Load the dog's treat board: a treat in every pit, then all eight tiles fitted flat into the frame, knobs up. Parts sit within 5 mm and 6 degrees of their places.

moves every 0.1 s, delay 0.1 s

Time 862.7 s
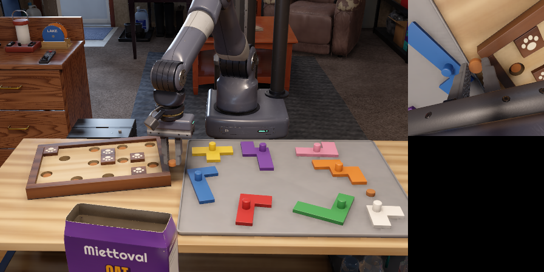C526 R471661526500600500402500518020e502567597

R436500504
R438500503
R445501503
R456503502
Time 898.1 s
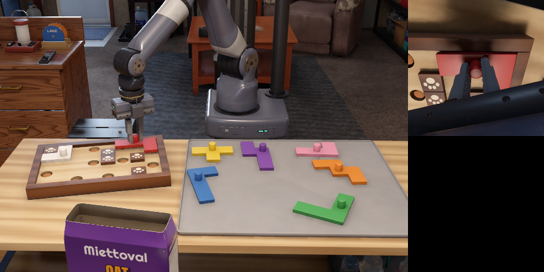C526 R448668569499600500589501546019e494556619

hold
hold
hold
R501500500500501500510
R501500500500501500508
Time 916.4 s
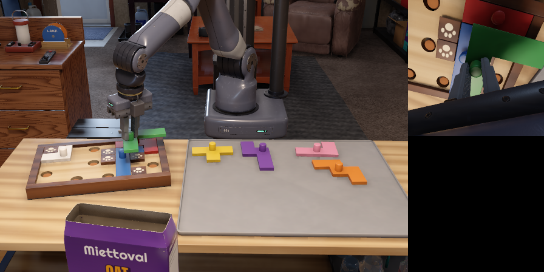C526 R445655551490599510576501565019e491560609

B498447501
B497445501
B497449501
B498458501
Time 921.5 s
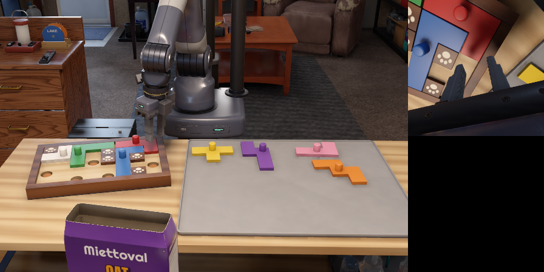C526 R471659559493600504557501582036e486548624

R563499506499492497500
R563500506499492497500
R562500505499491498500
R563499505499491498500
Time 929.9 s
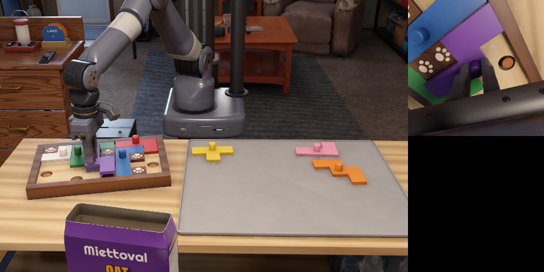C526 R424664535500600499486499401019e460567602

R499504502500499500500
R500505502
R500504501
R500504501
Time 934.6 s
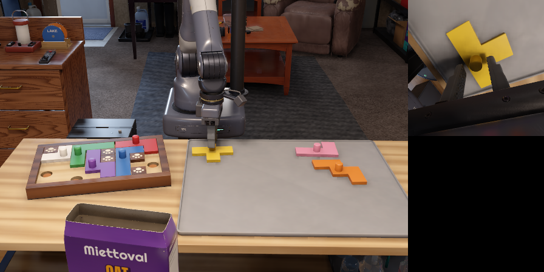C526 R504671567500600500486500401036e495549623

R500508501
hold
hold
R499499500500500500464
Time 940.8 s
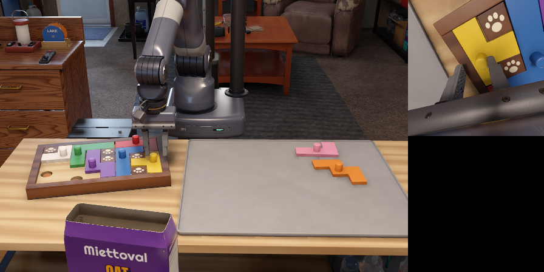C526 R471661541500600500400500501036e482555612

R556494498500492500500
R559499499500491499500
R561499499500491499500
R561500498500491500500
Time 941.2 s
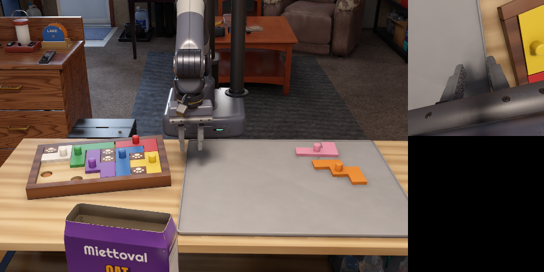C526 R497659540500600500401500488036e493554612

R560500497500491500500
R559499498500491499500
R559499498500491499500
R561500498500491499500
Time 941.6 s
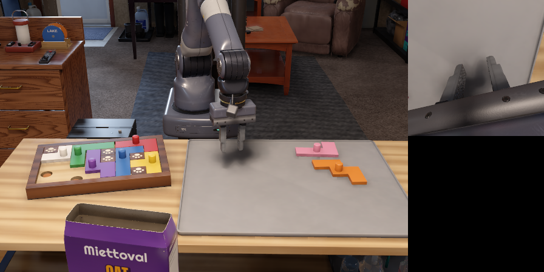C526 R524659539500600500403500474036e504557610

R559499498500491499500
R559499498500491500500
R561499497500491500500
R561499497500490499500
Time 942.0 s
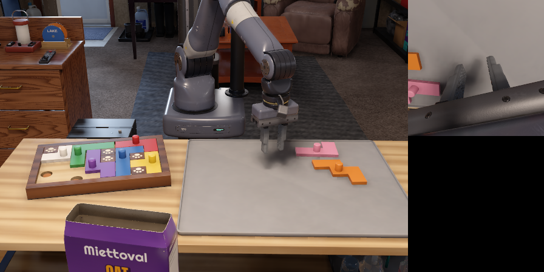C526 R551659538499600500408499461036e516563606

R560499498500490499500
R558500498499491499500
R557502498499492499500
R548506498500494499500
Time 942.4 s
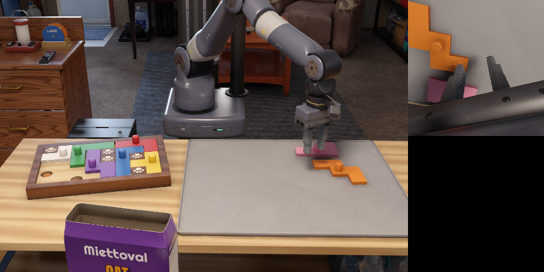C526 R577660537500600500414500449036e530573602

R537509499500496500500
R522510499500498500500
R510509500
R502505500
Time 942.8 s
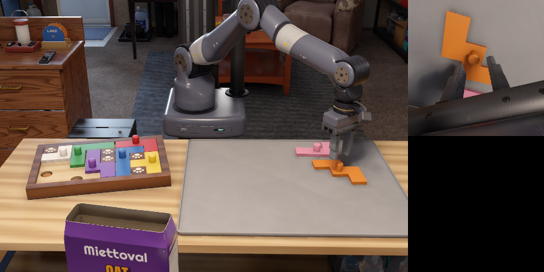C526 R589665536499600500416500445036e537581600

hold
hold
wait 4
R498498501
hold
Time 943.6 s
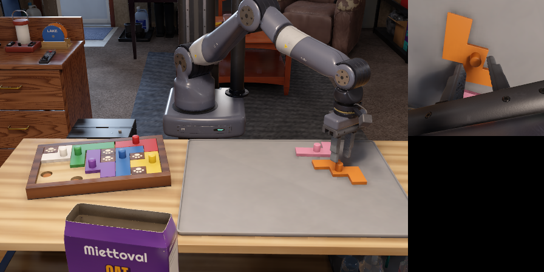C526 R589665536500600500416500445036e537581600

R499499501
hold
R499500501
R499503502
R500508502
R500514502
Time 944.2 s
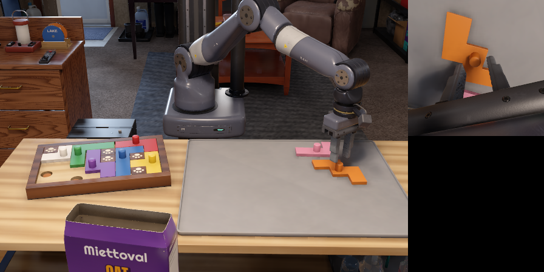C526 R589666536500600500416500445036e538582600

R499518501
R499514501
R499508501
R500503501
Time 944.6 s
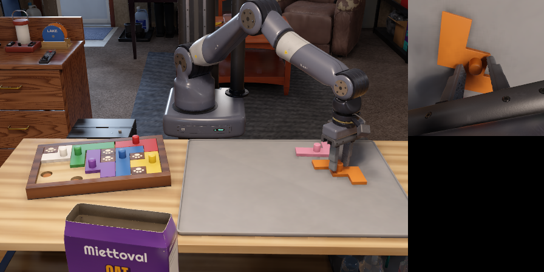C526 R589673537500600500416500445036e538584599

hold
R499499501
R499499501499500500464
hold
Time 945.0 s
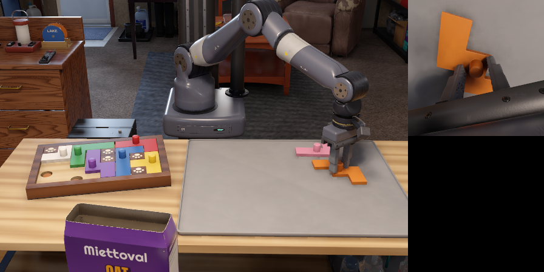C526 R589673537500600500416500445036e539584599

hold
hold
hold
hold
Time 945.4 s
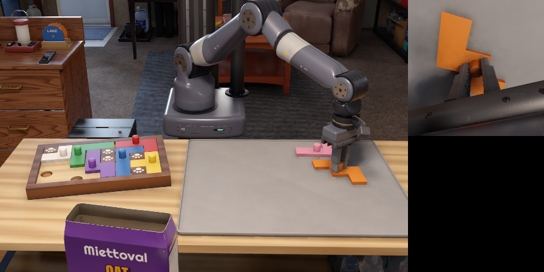C526 R589673537500600500416499445019e539584599

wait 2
R499491501
R498481501
R492466501500501499500
R482457501500505499500
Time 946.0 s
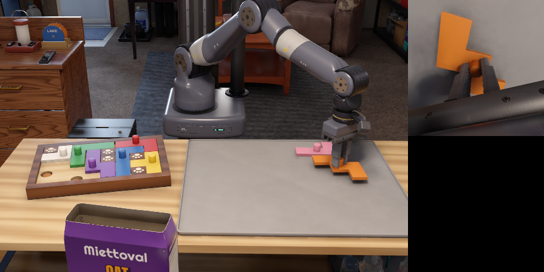C526 R588666537500600499416500446019e537580600

R463466501500516500500
R446481500501526500500
R439492500501531500500
R437497500500533500500
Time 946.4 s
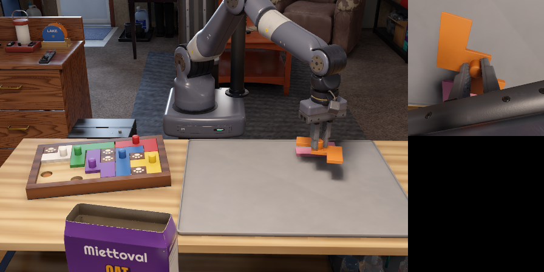C526 R567656536501600500403501477019e524568604

R437500500500533501500
R436500500500533501500
R436499500500533500500
R437499500500533500500
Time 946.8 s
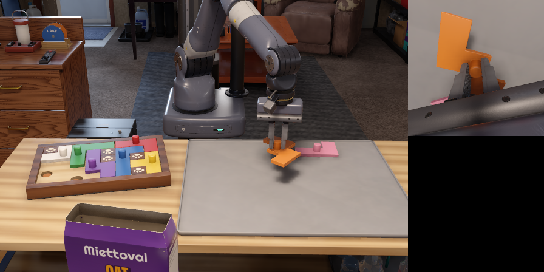C526 R540656536501600500404501527019e510560607

R437499500500533501500
R438499500500533501500
R437499500500533500500
R438499500500532500500
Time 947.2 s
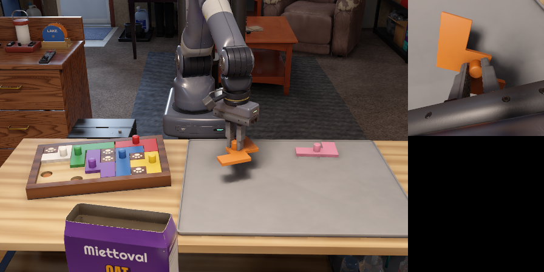C526 R512656535501600500429500571019e499556609

R437499500500532501500
R437499500500533501500
R438499499500533500500
R439499499500532500500
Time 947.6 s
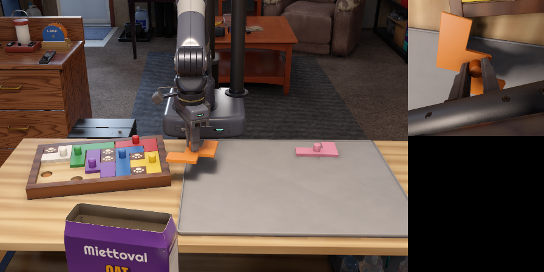C526 R485656535501600500473500596019e488556610

R438499500500533501500
R438499500500532501500
R437499499499533501500
R438499499500533501500
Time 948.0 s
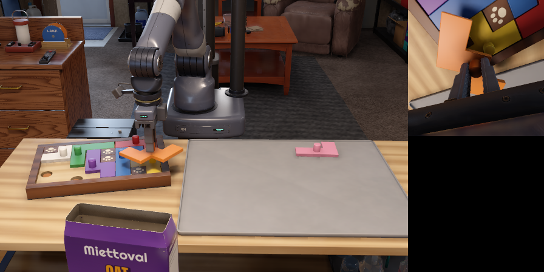C526 R457656534500600500523500597019e476558608

R439499500500532500500
R437499499500532500500
R438500500500529501500
R443502500500524501500
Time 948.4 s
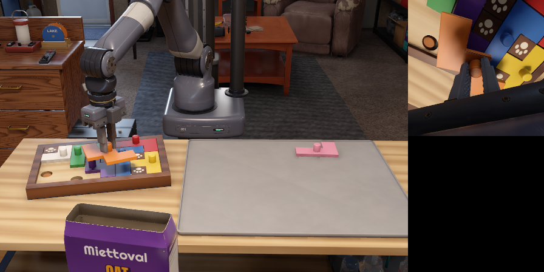C526 R430656534500600500565500576019e464564604

R452510499499515501500
R466517499
R483518500
R495513501500500500500
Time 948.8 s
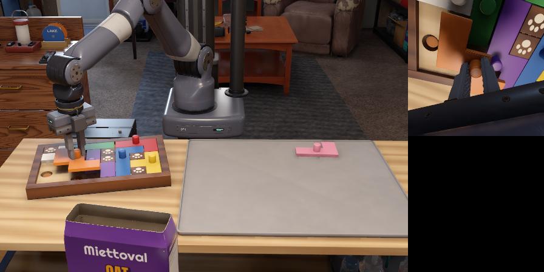C526 R414662533500600500574500567019e455571601

R500506501
hold
R501499501
hold
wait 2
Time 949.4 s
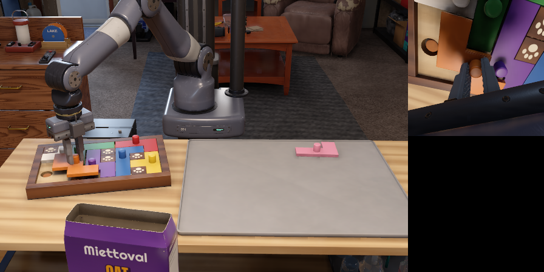C526 R414664533500600500575500567019e455571600

R501499501
R502499501
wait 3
R500500500
R499502500500499500500
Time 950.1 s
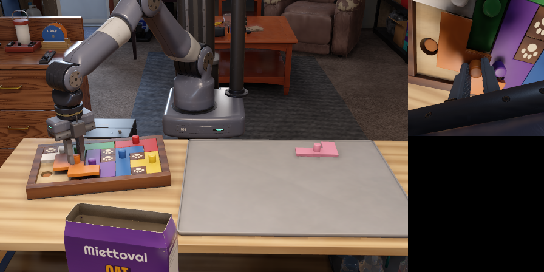C526 R414664533500600500575500567019e455571600

R498504500
R499504500
R500505500
R501505501
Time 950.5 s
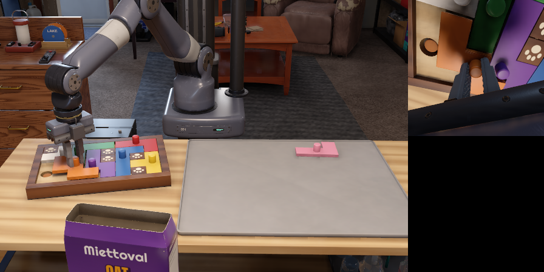C526 R414667533500600500574500567019e454573599

R501505502
R501504502
hold
hold
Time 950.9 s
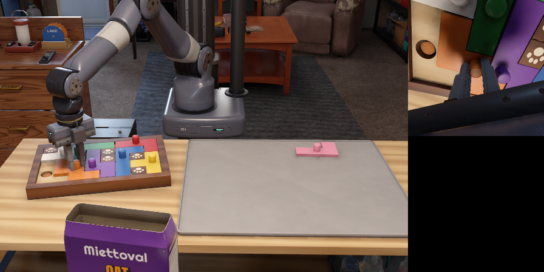C526 R414669533500600500574500567019e454573599

R501500501500500500510
R501500501499500500508
hold
hold
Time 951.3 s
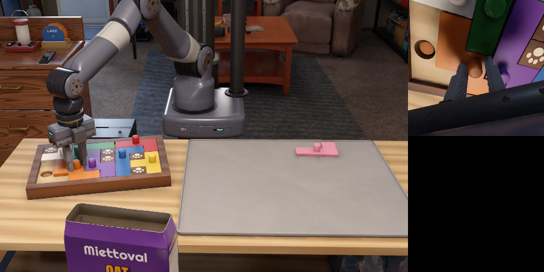C526 R414669533500600499574501567027e454573599

R500497501
R500490501
R504483501500500500509
R520479505500499500500
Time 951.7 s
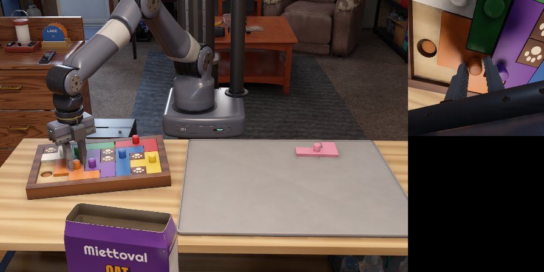C526 R415665533500600499574501567027e455571600

R538480508500496500500
R552488510500491500500
R559495512500487500500
R561499513500486500500
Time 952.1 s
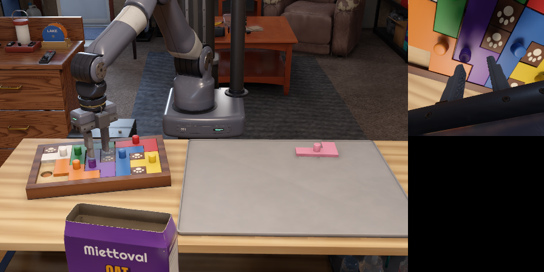C526 R435660537500600499565501576036e467561607

R561500512500485500500
R560500512501485500500
R560499512501485499500
R560499512500485499500
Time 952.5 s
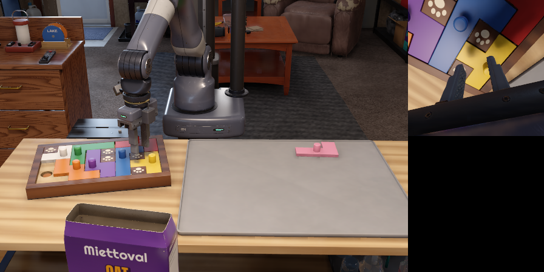C526 R462660542499600500546501589036e479555612

R561499513500485499500
R560500512500485500500
R560500512500485500500
R559499512500485499500
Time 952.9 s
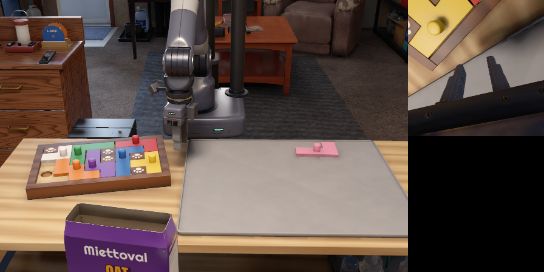C526 R489660547499600499524501597036e490551617

R560499512500485499500
R561500511500485499500
R560500511500486499500
R560499511501485499500
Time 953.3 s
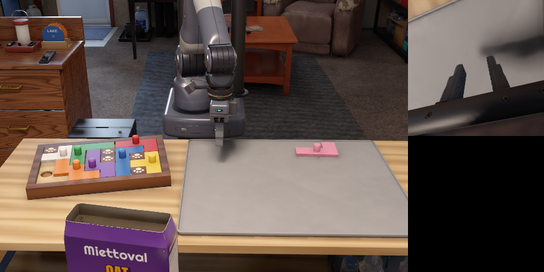C526 R516660552500600499502501600036e499551620

R560499511501485500500
R559500511500485500500
R560499511500485499500
R559499512500485499500
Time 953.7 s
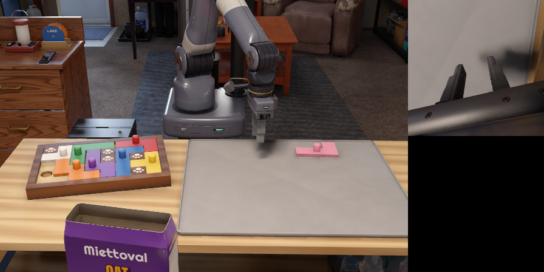C526 R543660557499600500479500598036e510552620

R561500512500485499500
R559501511500486499500
R557502510500486499500
R547506509500490499500
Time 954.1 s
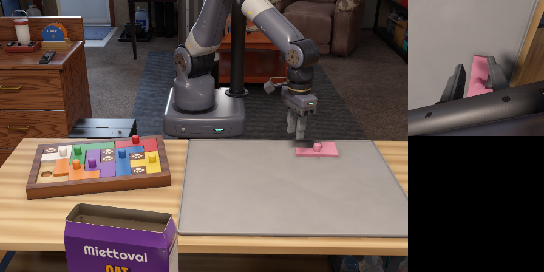C526 R569660562500600499458500591036e522557619

R536509507500494499500
R520510504500497500500
R509509502
R502506501500500499500
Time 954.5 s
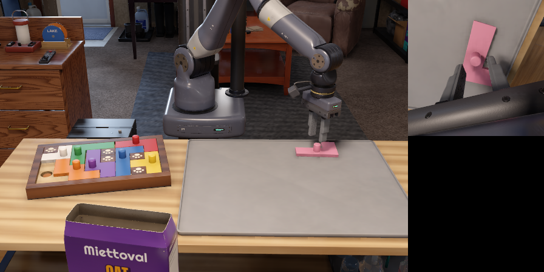C526 R580665565499600500453500588036e529562617

hold
hold
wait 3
R498499500
hold
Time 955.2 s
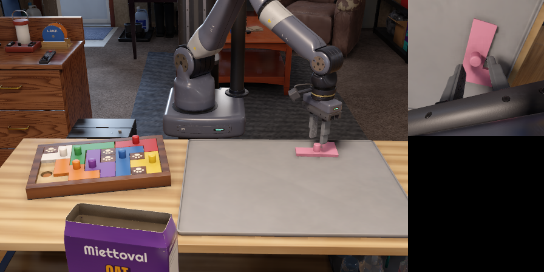C526 R580665565500600500453500588036e529562617

hold
R499500500
R499508500
R500516500
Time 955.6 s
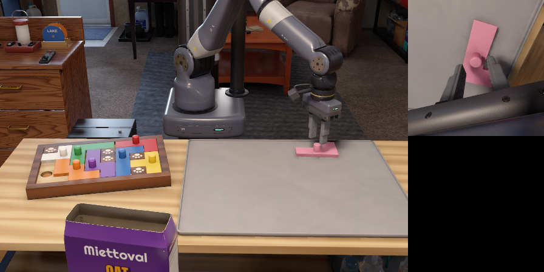C526 R580667564500600500453501588036e530562617

R500517501
R500514501
R499508501
R499503501
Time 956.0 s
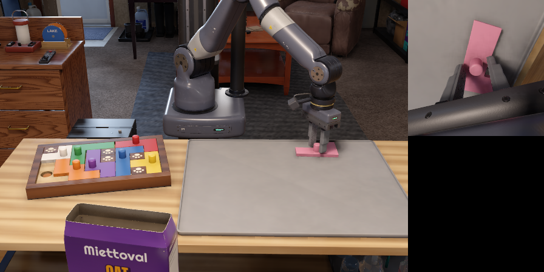C526 R580673564500600500453500588036e532564615

hold
R499500500500500500464
hold
hold
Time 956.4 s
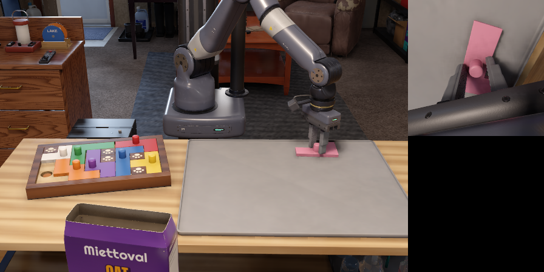C526 R580673564500600500453500588023e532565615

hold
hold
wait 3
R499490501
R498480501
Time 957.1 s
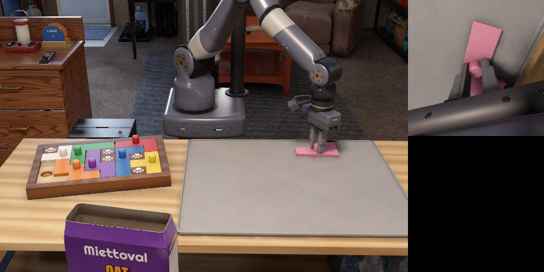C526 R580673564500600500453500588019e531564615

R492467500500501500500
R482459497500502500500
R463468494500506500500
R447484492500511500500
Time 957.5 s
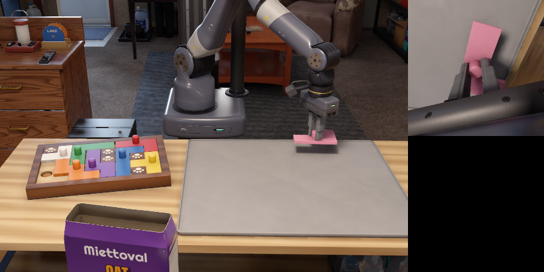C526 R575659563500600499455501589019e523557620

R439494490500513500500
R437498489500513500500
R439500490500513501500
R437500489500514501500
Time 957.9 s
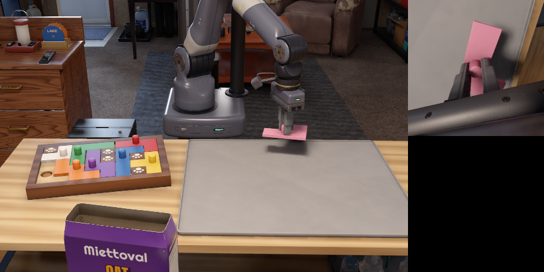C526 R549656558501600500473500596019e510552621

R437499489500514500500
R439499490500513500500
R437499489500514501500
R437500489500514501500
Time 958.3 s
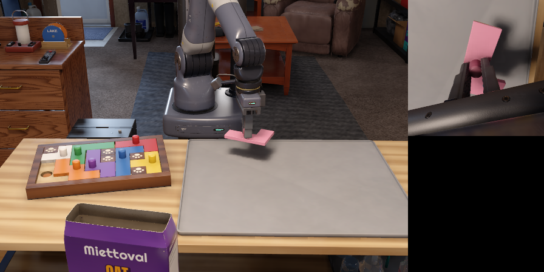C526 R521656554501600500494500600019e499550622

R439500489499513500500
R439499489499513501500
R438499489500513501500
R438499489500514500500
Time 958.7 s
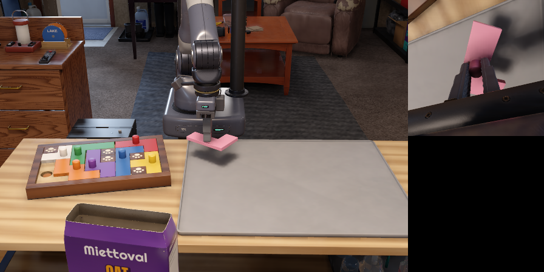C526 R494656549500600500514500599019e490550620

R438500489500514500500
R438499489500513501500
R439499489500513501500
R439499488499514501500
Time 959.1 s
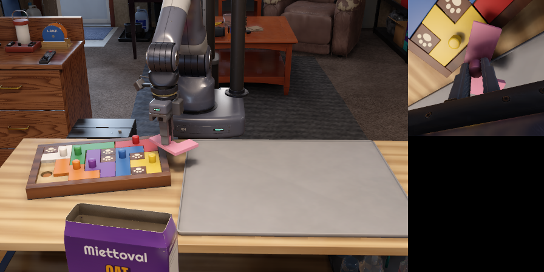C526 R467656544500600500534500594019e480553615

R438500488500514501500
R438500489500513500500
R438499489500513500500
R438499489499514501500
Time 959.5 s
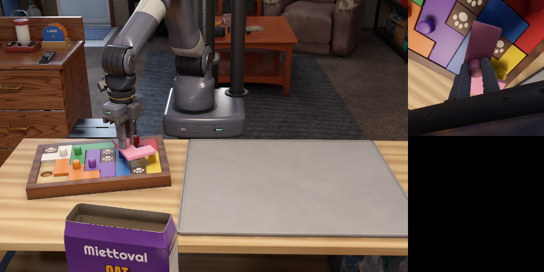C526 R440656538500600500553500585019e468560608

R438499489499514501500
R440499489500513501500
R439500489500512501500
R443502490499510500500
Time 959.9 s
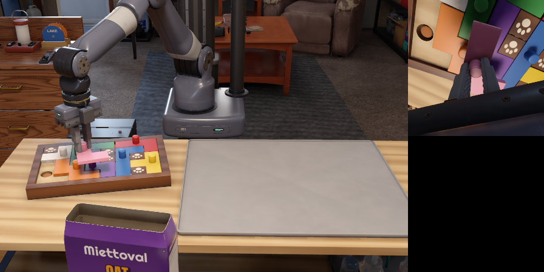C526 R413656533500600500569500572019e454571601

R453510492499506500500
R468518494
R484517497500500501500
R494513499
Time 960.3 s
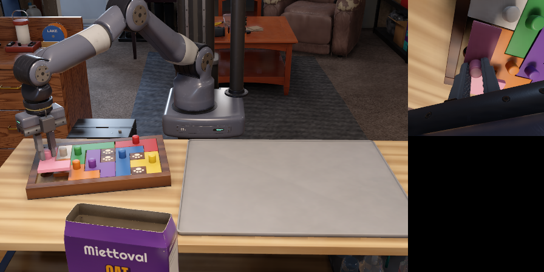C526 R394662530500600499574500567019e444583597

R500506500
hold
hold
hold
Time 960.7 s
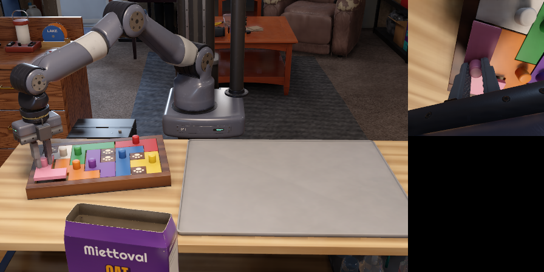C526 R394665530499600499574501567019e444584596

hold
hold
R501499502
R502499502
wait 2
